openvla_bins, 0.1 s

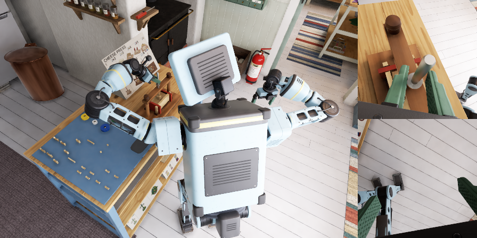R 504 -92 1363, -4 64 77, 98 -13 16, 110. L -129 -231 1319, 58 21 78, 50 67 -55, 25. Base. Camera 1892, 4 -65 -76

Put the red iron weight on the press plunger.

128 128 128 128 128 128 255 122 125 119 128 128 128 59 128 128 128
